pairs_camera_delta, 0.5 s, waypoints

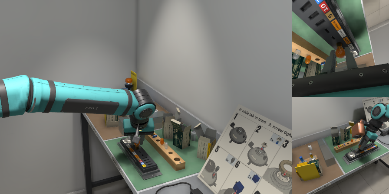R -35 177 1115, -8 68 73, -99 3 -14, 24. Camera 636, 2 -93 -36

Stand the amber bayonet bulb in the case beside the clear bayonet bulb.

position x=+3 y=+9 z=+3 rotation rx=+0.1 ry=-0.1 rz=+0.2 grip=-3
